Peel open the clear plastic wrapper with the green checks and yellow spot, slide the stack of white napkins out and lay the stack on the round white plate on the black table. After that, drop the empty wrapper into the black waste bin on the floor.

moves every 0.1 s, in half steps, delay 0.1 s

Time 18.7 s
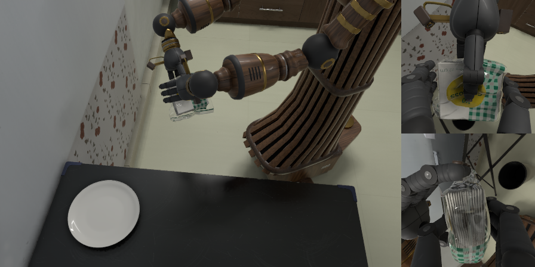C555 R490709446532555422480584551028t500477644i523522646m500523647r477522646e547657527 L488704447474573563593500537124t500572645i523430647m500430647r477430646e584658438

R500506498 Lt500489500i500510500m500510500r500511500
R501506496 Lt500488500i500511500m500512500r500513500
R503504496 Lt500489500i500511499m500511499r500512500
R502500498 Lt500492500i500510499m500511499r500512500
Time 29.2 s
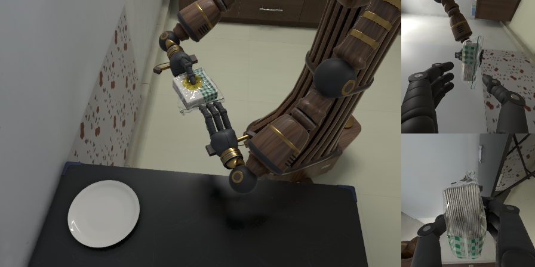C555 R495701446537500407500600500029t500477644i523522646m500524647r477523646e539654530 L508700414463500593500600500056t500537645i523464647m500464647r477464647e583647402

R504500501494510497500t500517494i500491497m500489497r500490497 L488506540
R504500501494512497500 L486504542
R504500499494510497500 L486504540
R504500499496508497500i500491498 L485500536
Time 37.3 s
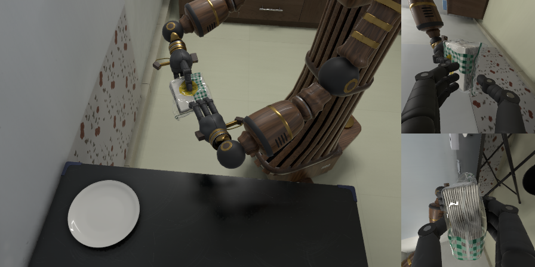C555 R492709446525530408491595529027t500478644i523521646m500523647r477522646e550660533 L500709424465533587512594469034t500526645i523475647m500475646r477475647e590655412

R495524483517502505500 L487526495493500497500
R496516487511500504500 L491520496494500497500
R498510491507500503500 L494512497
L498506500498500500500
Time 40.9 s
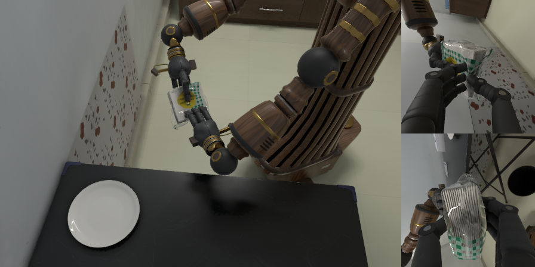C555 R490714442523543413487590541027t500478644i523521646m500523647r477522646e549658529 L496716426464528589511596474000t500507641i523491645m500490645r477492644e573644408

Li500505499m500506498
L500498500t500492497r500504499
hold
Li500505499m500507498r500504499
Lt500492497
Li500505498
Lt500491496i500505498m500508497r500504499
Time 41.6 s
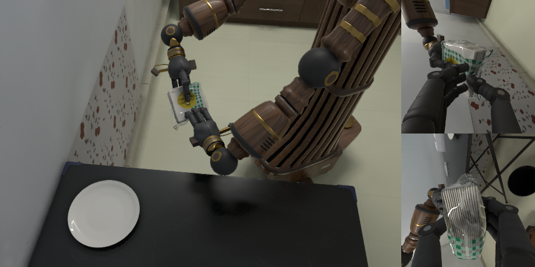C555 R490714442523543413487590541027t500478644i523521646m500523647r477522646e549658529 L497715426464528589511596474000t500506642i523494645m500489646r477495644e574645408

hold
Lt500491496i500505498m500509497
hold
Lt500487493i500507497m500511496r500506497
L502496500t500486493m500512496
L502490498i500507497
L502488498t500486492m500512495r500505498
L500484498t500486492i500506498m500513495
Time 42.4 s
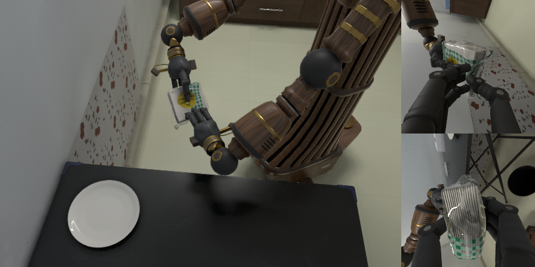C555 R490714442523543413487590541027t500478644i523521646m500523647r477522646e549658529 L497715425464528589511596474000t500505642i523497644m500489647r477499643e576646409

L500482500
L500482502i500503499r500502500
L501484504m500514494
L500486502
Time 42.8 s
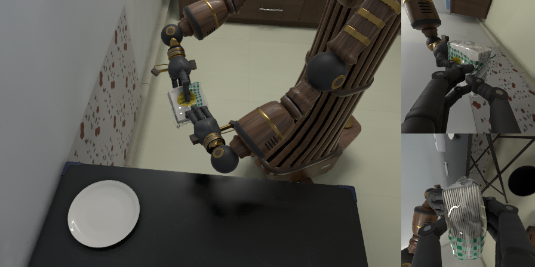C555 R490714442523543413488590541027t500478644i523521646m500523647r477522646e549658528 L497711425464528589511596474000t500504641i523502642m500488647r477502642e581650410

L500492500t500486493r500501500
hold
Li500502499m500515494
Lm500516494
Lr500501499
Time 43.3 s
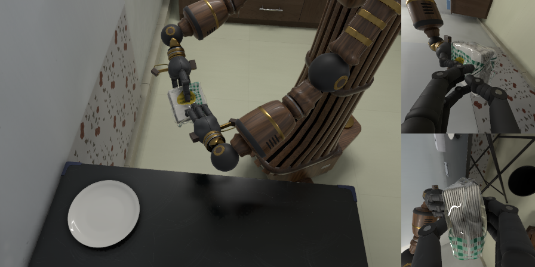C555 R490714442523543412488590541027t500478644i523521646m500523647r477522646e549658528 L497710425464528589511596474000t500503642i523503642m500487647r477503642e582651411

Lt500486492m500517494
hold
Lr500501500
Li500502500
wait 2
Lm500518493r500501500
hold
L500494502
L499488506
L498484508
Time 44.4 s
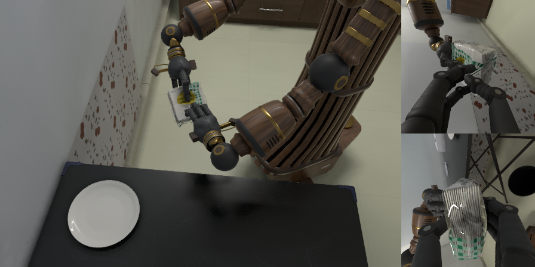C555 R490714442523543412488590541027t500478644i523521646m500523647r477522646e549658529 L496709425464528589511596474000t500502641i523504642m500487648r477504642e583651411

L498484510
L496484511
L496486511
L498492508r500501500
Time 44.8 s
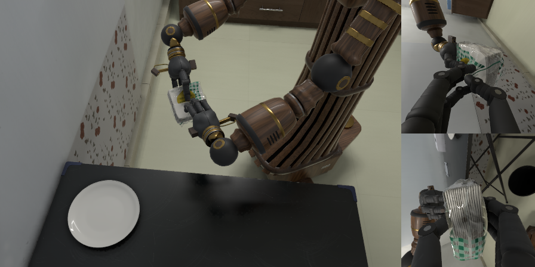C555 R490714442523542412488591541027t500478644i523521647m500523647r477522646e549658529 L496706428464528589511596474000t500502641i523504642m500487648r477505642e585653413

L499496504502500500500
hold
Lt500486492
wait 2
Li500501500m500519493
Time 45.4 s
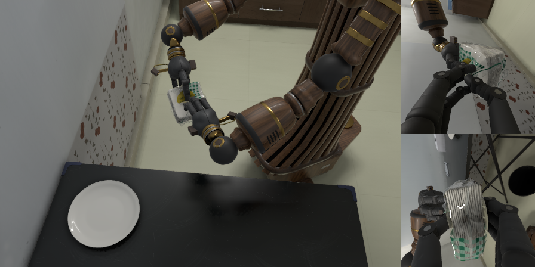C555 R490714442523542412488591541027t500479643i523522647m500523647r477522647e549658529 L496705428464527589511596475000t500502642i523505642m500487648r477505642e585653413

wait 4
L502506498
L503512494
L503514493
R500500500 L503514493i500501499
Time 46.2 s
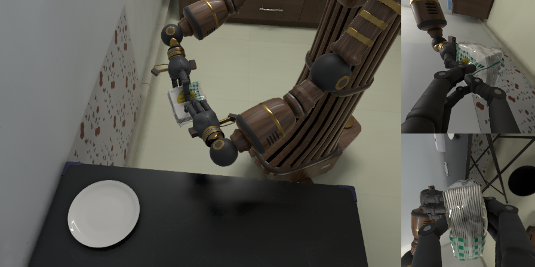C555 R490714442523543412488591541027t500479644i523522647m500523647r477522646e549658529 L496707427464527589510596475000t500502642i523505642m500487648r477505642e585653413

L503510494
hold
hold
L500498500
hold
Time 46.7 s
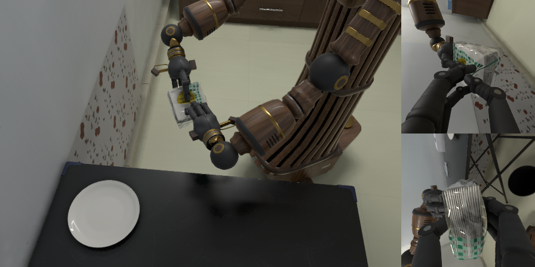C555 R490714442523543413488590541027t500478644i523522647m500523647r477522647e549658529 L496708427464527589510596475000t500501642i523505642m500487649r477505642e583652411

hold
R502496502 L502498500498500500500t500492495i500497501m500515494r500497501
R504494503496500499500 L504496501496500499500t500505500i500486503m500505496r500486503
R505492505494500497500 L506490499494500499500t500517503i500480504m500496498r500478504
R505488507493500497500 L507480497493500497500t500519503m500494498
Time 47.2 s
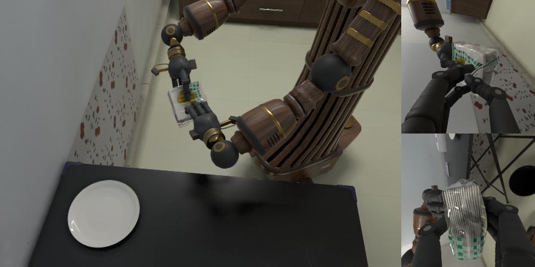C555 R491714443523541412488591539027t500478644i523522647m500523647r477522646e549659529 L497708426464529589511596473000t500503641i523498643m500487648r477499644e584652412

R505486507492500498500 L512478490495500495500t500518503i500486502m500492499r500486502
R505486505492500498500 L516478481498502491500t500509501m500496500r500493501
R505486505491500496500 L514482480503502482500
R503486505491500496500 L509482487511500476500
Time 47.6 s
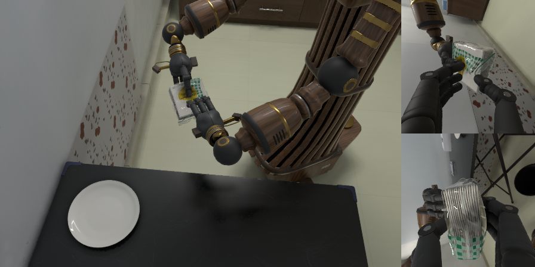C555 R492710444524534409491594533027t500478644i523521647m500523647r477522646e550659531 L500703423468534588519594471023t500521645i523482646m500481646r477481646e589654411

R503488507491500496500 L507486493516500471500
R503488507491500496500 L507488495518500469500
R505490505493500497500 L507488493516498471500t500499500
R506490503493500497500 L509490494516498471500
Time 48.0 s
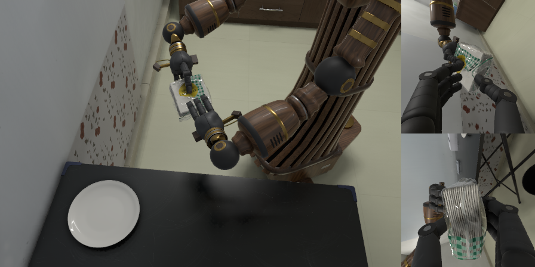C555 R492708445525529407493596528027t500478644i523521647m500523647r477522646e550660532 L501701422473530592537591481023t500521645i523481646m500481646r477481647e586652409

R506488503491500496500 L507492493516498471500
R506488503491500496500 L507492495516498469500
R504490503493500497500 L507494497516496469500
R504492503493500497500 L507496497516496471500
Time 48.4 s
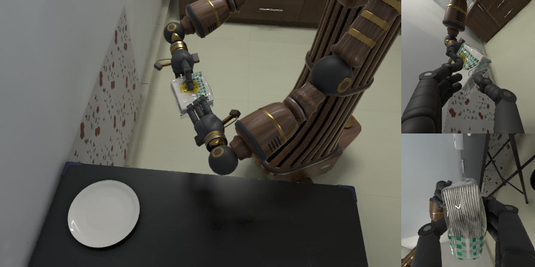C555 R493706446525521406496598521027t500478644i523521647m500523647r477522646e551660534 L503699421478523595560580494022t500520645i523481646m500481646r477481647e582649406

R504492503490500498500 L505496495516494471500
R504492501490500498500 L505496495516494471500
R504492501493500497500 L507500497516494471500
R504492501493500497500 L505500497516494471500
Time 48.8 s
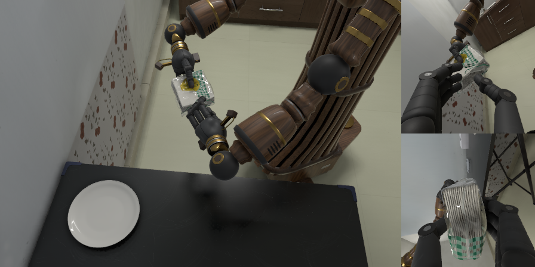C555 R494704446526515405498599515027t500478644i523521647m500523647r477522646e550660534 L504698420478516596577564506022t500520645i523481646m500481646r477481647e579646405

R504494501493500497500 L505500497516494471500
R504494499493500497500 L505500497516492471500
R504494499491500496500 L505502497516492471500
R504494499491500496500 L507502497516490471500
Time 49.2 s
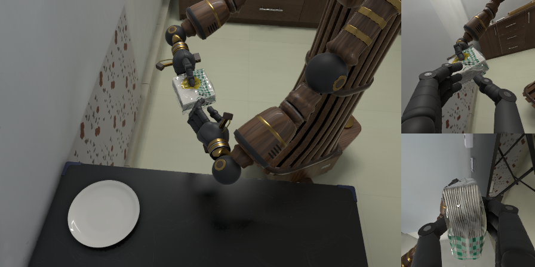C555 R495703446526509404500600510027t500478644i523521647m500523647r477522646e550660534 L505698419476510597587546517022t500520645i523481646m500481646r477481647e577644403

R502496498493500497500 L504502499516490472500
R502494498492500498500 L504504499516490472500
R505496497490500498500 L502502498516490472500
R503496496491500496500 L506504499516490471500
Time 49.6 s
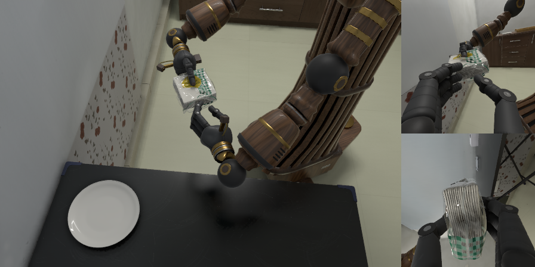C555 R495702446526502403503600503027t500478644i523521647m500523647r477522646e549660533 L506699418471504595593524528022t500520645i523481646m500481646r477481647e578644403

R503496496493500497500 L504502501515490474500
L504502501512490480500
R504498499496498499500 L502500500507492485500
L502500500504496491500
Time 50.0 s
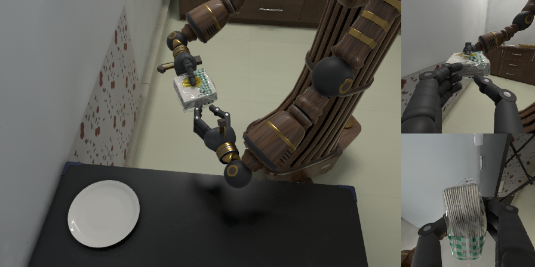C555 R496701445526497404505600498027t500478644i523521647m500523647r477522646e548659532 L506700418464501593593503536022t500520645i523481646m500481646r477481647e582648404

R502498500498500498500 L500500500503498496500
R500498500
hold
L502498502500500500500
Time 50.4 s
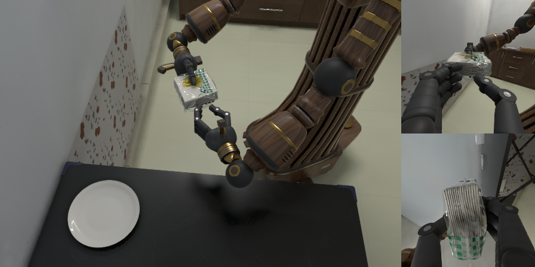C555 R496701445527496404506600497027t500478644i523521647m500523647r477522646e547659532 L506700418463500593593500537022t500520645i523481646m500481646r477481647e584649405

hold
hold
Li500493500r500493500
Li500490501r500491501
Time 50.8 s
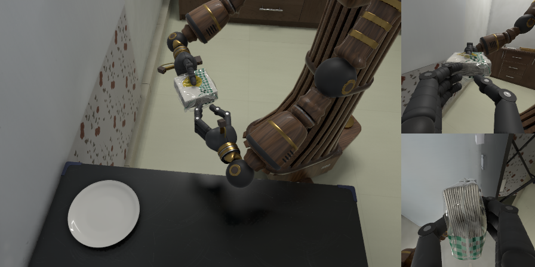C555 R496701445527496404506600497027t500478644i523521647m500523647r477522646e547658532 L506700419463500593593500537022t500520644i523480646m500481646r477480647e585650405

Li500489502r500489502
Li500489502r500489502
Li500489501r500489501
Li500489501r500489501
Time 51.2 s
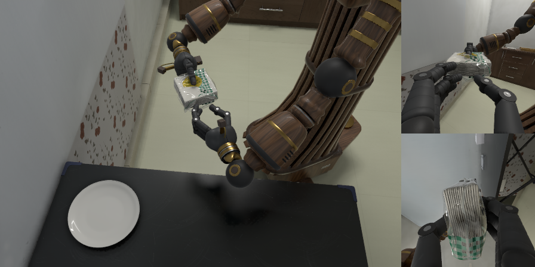C555 R496701445527496404506600497027t500478644i523521647m500523647r477522646e547658532 L506700419463500593593500537022t500520645i523468648m500481646r477468649e585650405

Li500489500r500489500
Li500489500r500489500
Li500489499r500489499
Li500489499r500489499
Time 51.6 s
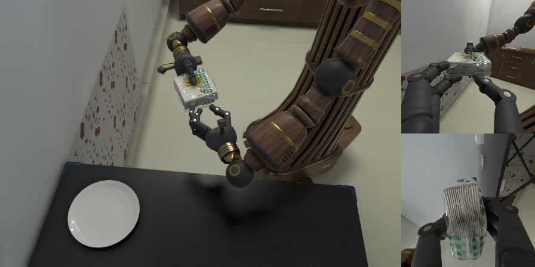C555 R496701445527496404506600497027t500478644i523521647m500523647r477522646e547658532 L506700419463500593593500537022t500520645i523455649m500481646r477456649e585650405

Li500489499r500489499
Li500489498r500489498
Li500489498r500489498
L498500508501500496500i500491498r500490498
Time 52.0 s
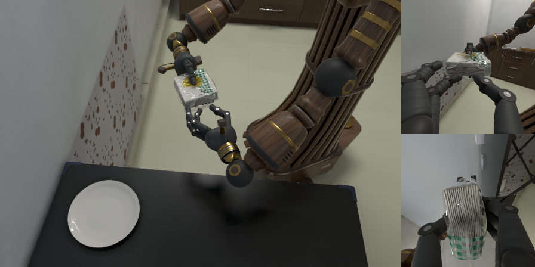C555 R496701445527496404506600497027t500478644i523521647m500523647r477522646e547658532 L506700419463500593593500537022t500520645i523442647m500481646r477443647e585650405

L495500517503500493500i500494499
L493500523503500494500i500496499r500495499
L491498525i500497500r500496499
L493498523i500497500r500496500
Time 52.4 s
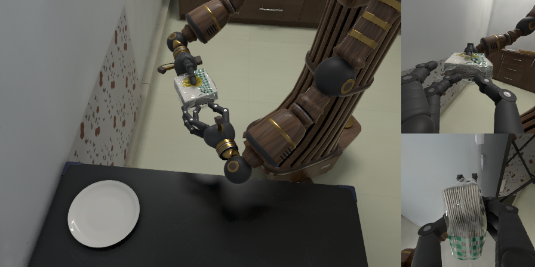C555 R496701445527496404506600497027t500478644i523521647m500523647r477522646e547658532 L505700422463500593593496537022t500520645i523435646m500481646r477434646e585651407

L495500517i500497500
L497500507i500497500r500497500
Li500497500r500496500
Li500497499r500496499
